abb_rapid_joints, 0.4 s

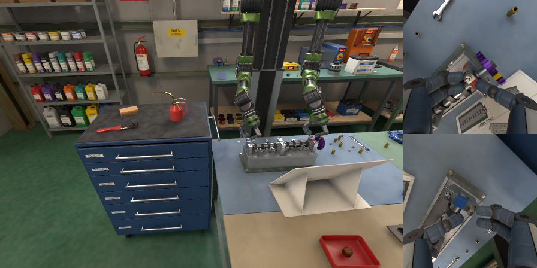R joints 14 -2 89 35 -66 116, 489 -266 168, 0 0 -100, -76 -65 0, 19, tips 0 -18 130, 12 17 130, -12 17 131. L joints -24 2 84 -38 -72 -107, 490 105 167, -1 -1 -100, 75 66 -1, 17, tips 0 18 129, 12 -17 131, -12 -16 130. Torso joints 841. Base. Camera 1370 -577 802, -83 4 -56, 6 100 -2
T_ROB_R: MoveAbsJ [14.5,-2.1,89.1,35.5,-65.7,116.1], vmax, fine, tool0;
T_ROB_R: g_MoveTo 18.7;
T_ROB_R: Set_thumb [0.0,-18.3,129.6];
T_ROB_R: Set_index [11.5,17.4,130.4];
T_ROB_R: Set_middle [-11.5,17.5,130.5];
T_ROB_L: MoveAbsJ [-24.2,2.2,84.4,-37.6,-72.0,-106.9], vmax, fine, tool0;
T_ROB_L: g_MoveTo 17.3;
T_ROB_L: Set_thumb [0.0,17.5,129.2];
T_ROB_L: Set_index [11.5,-17.5,130.6];
T_ROB_L: Set_middle [-11.5,-16.3,130.3];
Set_torso [840.8];
Set_base [0.0,0.0,0.0];

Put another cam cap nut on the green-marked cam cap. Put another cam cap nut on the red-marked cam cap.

T_ROB_R: MoveAbsJ [13.9,-3.9,93.5,34.1,-66.6,119.7], vmax, fine, tool0;
T_ROB_R: g_MoveTo 22.2;
T_ROB_R: Set_thumb [0.0,-20.3,129.6];
T_ROB_R: Set_index [11.5,19.4,130.4];
T_ROB_R: Set_middle [-11.5,19.5,130.5];
T_ROB_L: MoveAbsJ [-24.8,0.4,88.9,-36.5,-72.6,-110.9], vmax, fine, tool0;
T_ROB_L: g_MoveTo 22.2;
T_ROB_L: Set_thumb [0.0,20.5,129.2];
T_ROB_L: Set_index [11.5,-19.5,130.6];
T_ROB_L: Set_middle [-11.5,-19.3,130.3];
Set_base [0.1,0.0,0.0];
